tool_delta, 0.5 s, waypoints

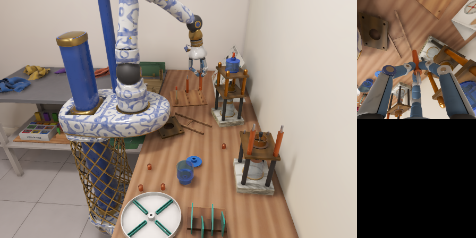R 108 476 1201, 15 99 3, 98 -15 12, 11, tips 0 -11 146, 12 7 146, -14 8 146. Base. Camera 762, -1 53 85, 100 1 0

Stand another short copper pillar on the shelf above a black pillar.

R312573476501496506489t500512494i482494490m519491489 B500500500
